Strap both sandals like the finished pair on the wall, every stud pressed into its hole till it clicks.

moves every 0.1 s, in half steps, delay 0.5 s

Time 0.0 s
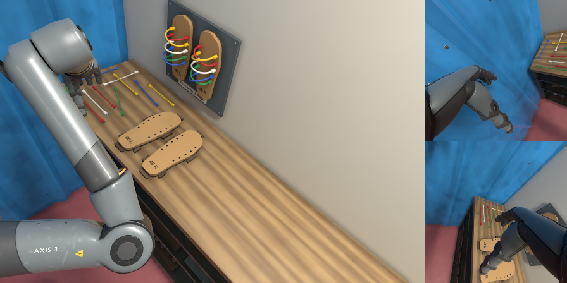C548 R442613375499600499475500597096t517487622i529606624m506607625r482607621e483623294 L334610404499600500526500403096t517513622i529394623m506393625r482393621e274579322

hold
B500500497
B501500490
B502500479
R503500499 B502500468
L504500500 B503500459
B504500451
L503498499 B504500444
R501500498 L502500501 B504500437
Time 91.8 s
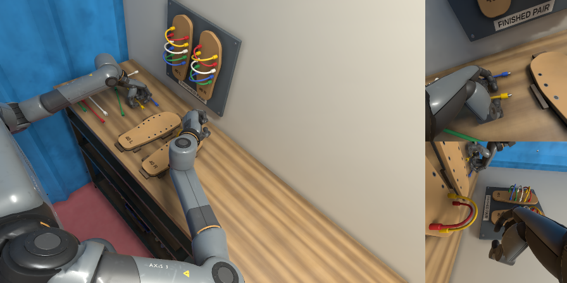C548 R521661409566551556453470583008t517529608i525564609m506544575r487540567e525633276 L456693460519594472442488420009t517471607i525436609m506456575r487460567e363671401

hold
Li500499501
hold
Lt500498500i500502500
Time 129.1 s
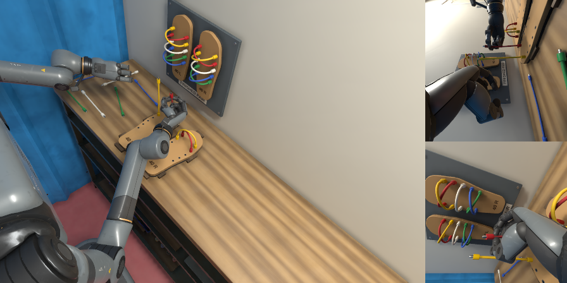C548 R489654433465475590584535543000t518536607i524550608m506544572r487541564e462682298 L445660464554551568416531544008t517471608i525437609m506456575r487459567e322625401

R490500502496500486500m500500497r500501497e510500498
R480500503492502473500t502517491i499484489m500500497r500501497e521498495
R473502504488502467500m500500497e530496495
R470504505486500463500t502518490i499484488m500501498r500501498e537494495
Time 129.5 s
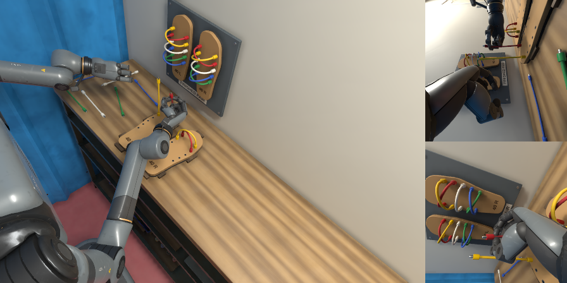C548 R489654433465475590584535543000t518535607i524550608m506544569r487541561e462682298 L445660464554551568416531544008t517471608i525437609m506456575r487459567e322625401

R470504505486500459500i499483488e538494497
R470506505485500456500t503519490i499483487e534492500
R468510506484500453500t503520489e535490503
R468510506482500452500i499482486
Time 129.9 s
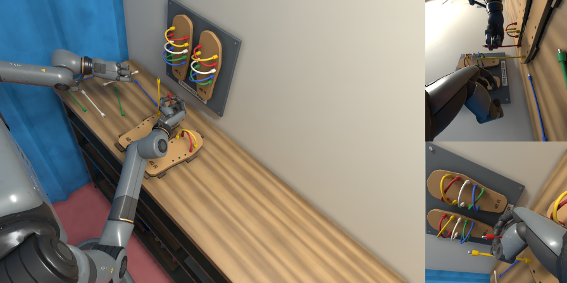C548 R486655434463484591588525540000t518536607i524550608m506544565r487542558e466682297 L445660464554551568416531544008t517471608i525437609m506456575r487459567e322625401

R469514506481498451500i499481486
R469514506480498449500t503521488i499481485e559472513
R474518507478498448500e570462517
R477518506478498448500t503523486i498479483e559464522
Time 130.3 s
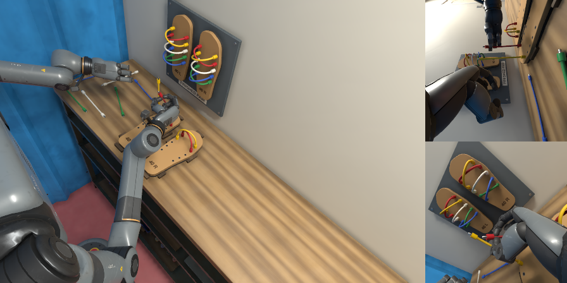C548 R479657435462507592592500539000t518536607i524550608m506545563r486542556e473680297 L445660464554551568416531544008t517471608i525437609m506456575r487459567e322625401

R478520507477496445500t504525484i498477481e542468522
R480520508477494445500t504526484i498477480e534466525
R485520508476494447500t504527482i498476478e531464528
R490522506474494446500e528464528
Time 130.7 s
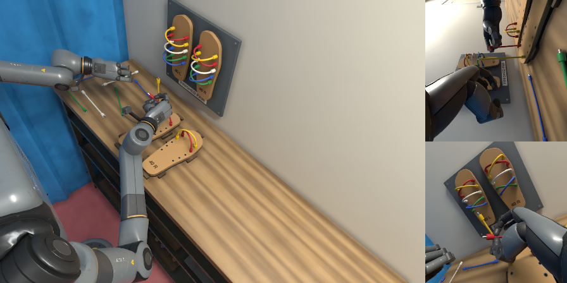C548 R473661436469534589586471541000t518536607i524550608m506545563r486542556e485675300 L445660464554551568416531544008t517471608i525437609m506456575r487459567e322625401

R492520507474494446500e527464530
R494520508474492446500
R496518507474492446500
R500516509475492448500
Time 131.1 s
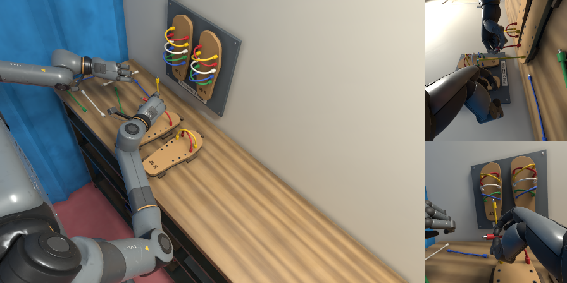C548 R469667437486558580567446551000t518536607i524550608m506545563r486542556e493667305 L445660464554551568416531544008t517471608i525437609m506456575r487459567e322625401

R503516508474490450500e515458531
R504514509476490451500e515456531
R507512508477490454500e511458531
R507510508476490456500
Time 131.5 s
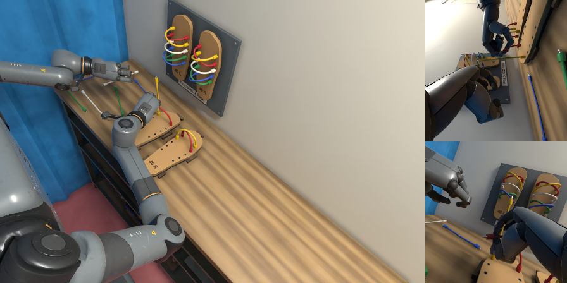C548 R468672439511573567538435565000t518536607i524550608m506545563r486542556e498660312 L445660464554551568416531544008t517471608i525437609m506456575r487459567e322625401

R507508508478490457500
R507508508479490459500 L498500499501500498500
R508508506479490462500
R510506507480490465500 L500500500
